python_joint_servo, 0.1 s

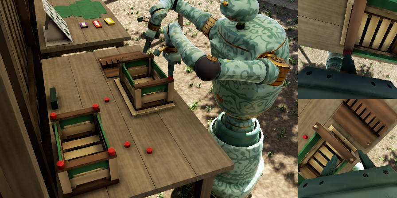R joints 140 69 -111 128 -126 114 -129, 449 -332 187, 23 -15 -96, -55 -83 0, 66. L joints 115 4 -85 95 141 -116 132, 425 -56 174, 0 0 -100, 1 -100 0, 0. Torso joints 218. Base. Camera 918 1011 869, -27 -76 -59, -94 34 0
right.servo_j([2.450, 1.213, -1.930, 2.229, -2.194, 1.995, -2.246])
right.gripper.move(0.066)
left.servo_j([2.013, 0.062, -1.481, 1.664, 2.457, -2.024, 2.302])
left.gripper.move(0.000)
torso.move(0.218)
base.move(0.000, 0.000, 0.000)

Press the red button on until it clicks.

right.servo_j([2.450, 1.211, -1.930, 2.224, -2.193, 1.994, -2.248])
left.servo_j([1.988, 0.064, -1.492, 1.674, 2.427, -2.011, 2.298])
